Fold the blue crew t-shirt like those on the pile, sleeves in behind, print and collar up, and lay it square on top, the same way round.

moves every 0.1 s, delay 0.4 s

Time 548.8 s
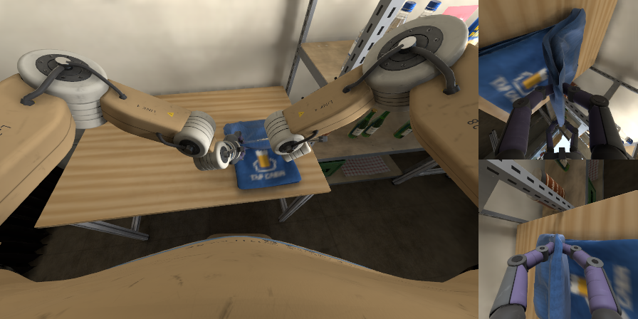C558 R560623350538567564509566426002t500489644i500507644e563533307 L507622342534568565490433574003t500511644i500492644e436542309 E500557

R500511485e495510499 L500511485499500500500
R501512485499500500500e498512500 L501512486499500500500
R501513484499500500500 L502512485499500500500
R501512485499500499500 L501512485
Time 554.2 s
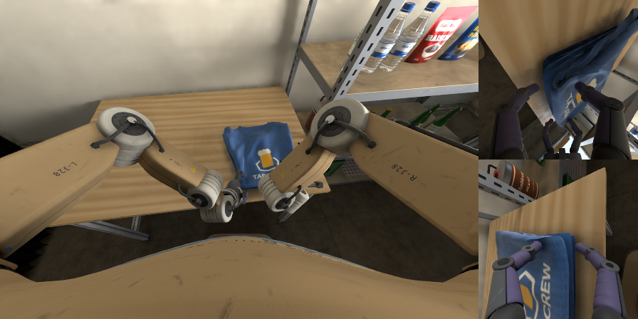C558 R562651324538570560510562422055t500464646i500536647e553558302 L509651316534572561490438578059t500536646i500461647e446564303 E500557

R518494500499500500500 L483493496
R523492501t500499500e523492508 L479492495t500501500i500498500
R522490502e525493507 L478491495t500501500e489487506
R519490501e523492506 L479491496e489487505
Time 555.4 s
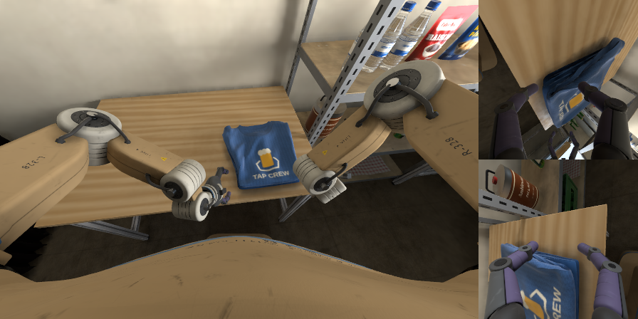C558 R578641326531576558509558419065t500459646i500540647e574546308 L491641314528577557491443581066t500541646i500459647e429565304 E500557

R503480510495496507500e552487476 L487481510496496507500e508462509
R502479511495496507500e546490474 L487479510496496506500e504462507
R502478513496495507500e538493475 L488478511495496506500e500462504
R501478514496495506500e530496478 L489478513495496506500e500464502
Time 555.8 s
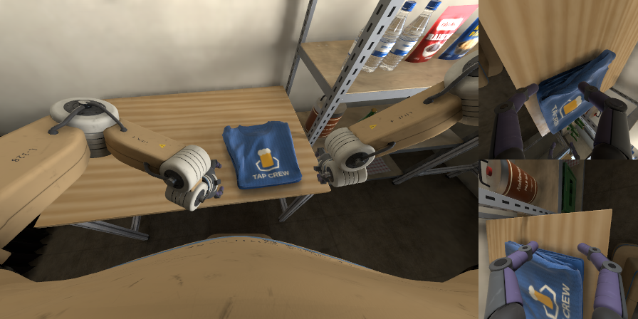C558 R580635330520582554509553416065t500459646i500540647e597537304 L485635317519582554491447584066t500541646i500459647e431560306 E500557

R500476515496496506500e523497481 L489477515495496506500e500462500
R500475515495496507500 L489476515495496506500e500461498
R499475516495496507500 L490475516495496505500e503459495
R498476516496496506500 L491476516496497505500e502464494
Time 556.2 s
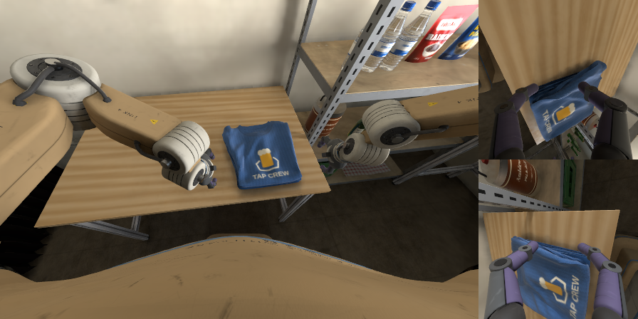C558 R581627335509587549509548413065t500459646i500540647e616532294 L479626322508587549491451587066t500541646i500459647e433544309 E500557

R499484509 L495485510e501481496
R499493502500499501500 L498494503499499501500e502493498
hold
hold
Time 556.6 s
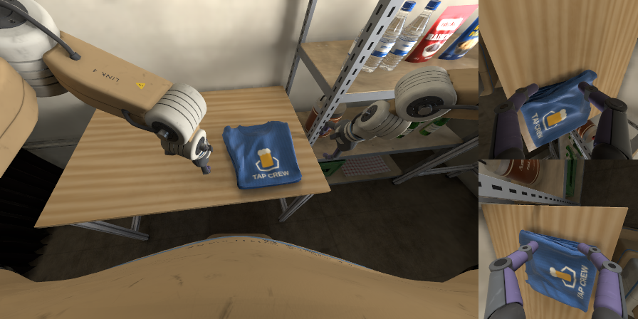C558 R581617342497590543510543410065t500459646i500540647e623529287 L475616330498590543489457589066t500541646i500459647e433526308 E500557

L499499498
hold
hold
R498499499
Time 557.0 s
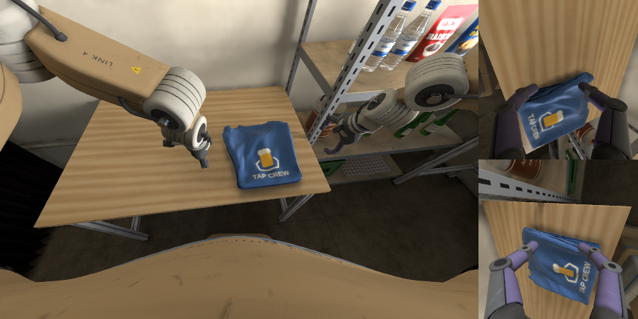C558 R581614344495590542511543410065t500459646i500540647e624527285 L474614332496591542489458590066t500541646i500459647e434520307 E500557

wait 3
R498501504501500500500t500503500i500496499 L498501504501501501500t500497500i500504499
R497504510503500499500t500507499i500490498 L497504510503502501500t500493499i500510498
R497506514504499499500t500504499i500495499 L497506514504502501500t500496499i500505499
R496507516504499499500t500509499i500488498 L497507515504502501500t500489498i500514498
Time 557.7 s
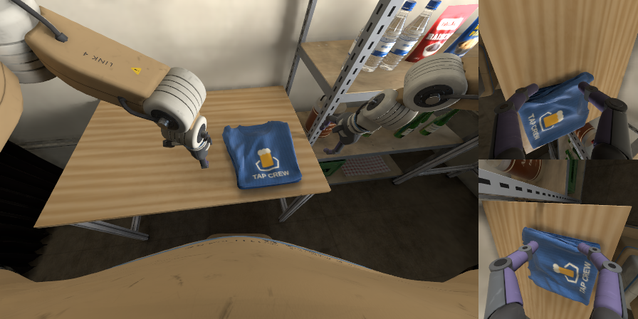C558 R580614344495590542511543410065t500459646i500540647e624527286 L474614331496591542489458590066t500541646i500459647e434520307 E500557

R496508517505499499500t500500501i500502501 L498508516505502502500t500500501i500499501
R495508518506499499500t500499501i500501501 L497508517506503502500t500501501i500499501
R496509519507499499500t500500501 L497509518506503502500t500501501i500497501
R495510520507499499500t500505500i500497500 L497510519507503502500t500496500i500503500
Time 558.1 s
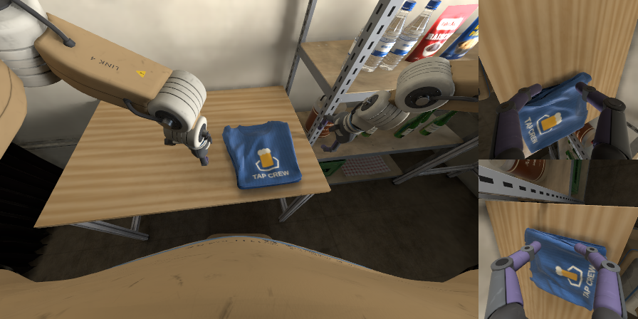C558 R580616348495589544511545411054t500463646i500534646e622529288 L474615335495590544491455589055t500537646i500465646e434522307 E500557

R495510521507499499500t500507498i500490498 L497511519507503502500t500494499i500510498
R495510520507499498500t500505500i500496500 L498511519507503502500t500496500i500504500
R495512521508498498500t500501500 L498512519507504502500
R495512520509498499500t500507499i500491499 L499512519508504502500t500492498i500510498
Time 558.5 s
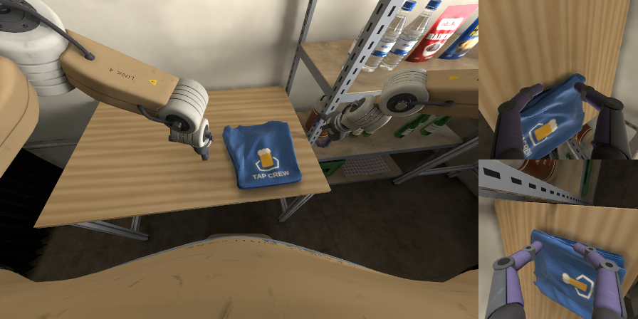C558 R578621357496586552514552416051t500465646i500533646e619533291 L473620344494585552497448585051t500534646i500467646e435526308 E500557

R496512519508499499500t500504500i500496500 L499512519508504502500t500496500i500504500e497523501
R495512518508499498500t500504501i500496501e486515508 L499513518508504502500t500497501i500503501e494526501
R494513518509498498500t500503501i500497501e485516507 L498514517508504502500t500498501i500502501e495526500
R495512517509498499500t500504500 L499514516508504503500t500496501i500503501e498524499
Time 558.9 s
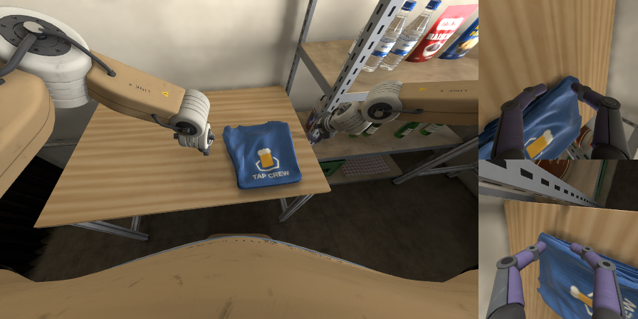C558 R577625366497581559516558420039t500472646i500527646e615539294 L472625352494580559502441581040t500529646i500473646e437532308 E500557

R496513515508498499500t500505500i500495500 L499514514508504503500t500495500i500504500e497524498
R496513514508498499500t500505500i500495500 L500513513508504502500t500495500i500504500e497523497
R496512512509499499500t500505500i500495500e488524501 L500513512508504502500t500494500i500505500e498520497
R496512511508499499500t500505500i500495500e489526499 L500514511507504502500t500495500i500505500e500520496
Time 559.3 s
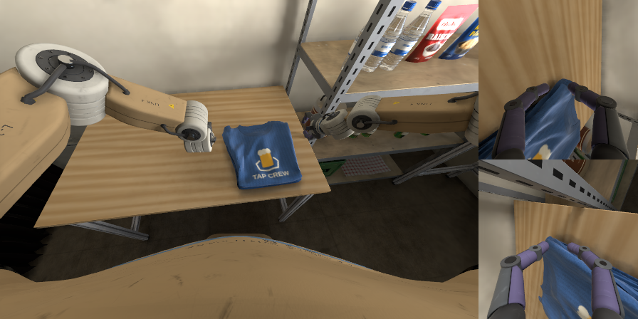C558 R575632376497573569520568429028t500477646i500522647e610546297 L473632362495572569509432572029t500524646i500478646e436542309 E500557

R497512510505499499500t500506498i500491497e487523500 L501512510505503501500t500496500i500505500e500518496
R497511508t500511495i500483493 L501511508t500494498i500508497e501517496
R496510508t500502499i500497499 L501511508t500489495i500516493e500518495
R497509507501500500500t500503500i500496499 L502511507t500498499i500503499e503516495
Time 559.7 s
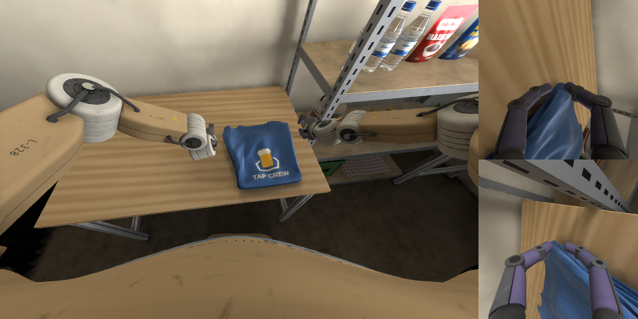C558 R574639383497564576522575438016t500483646i500516647e605554298 L473638369496564577517425564018t500517646i500483646e435552307 E500557

R497509505t500496502i500504502 L501511506t500497499i500505499
R498508504t500501500i500497500 L502510504t500505502i500494503
R498507503t500497502i500505503 L502508503t500500501i500500501
R497506503 L502507503t500503502i500495503
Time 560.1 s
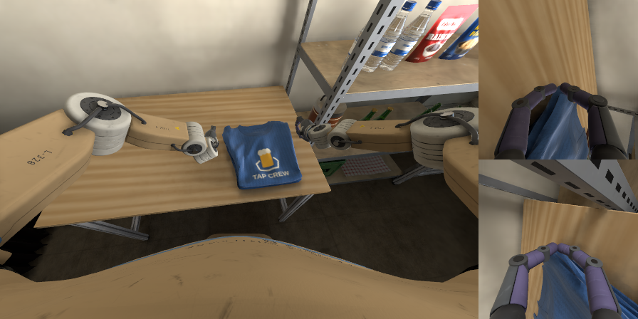C558 R573644387497561579524577441000t500492643i500505643e600561298 L473643373496561579519423560005t500511645i500490645e435559306 E500557

R498505502t500498501 L502506502i500497501
R498504501 L501505501i500497501
Ri500501500
L500499499
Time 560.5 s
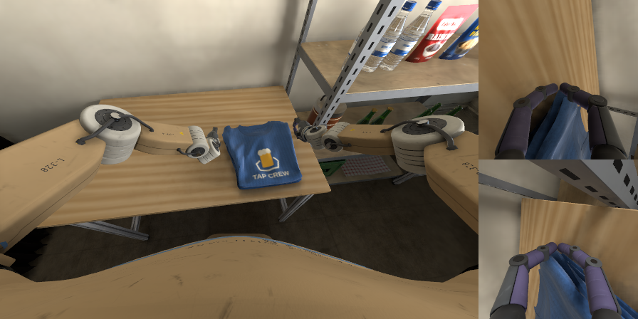C558 R572649391497561579524578441000t500490645i500507645e595566298 L475649376497561579519422560003t500511645i500492645e438564304 E500557

hold
hold
hold
hold
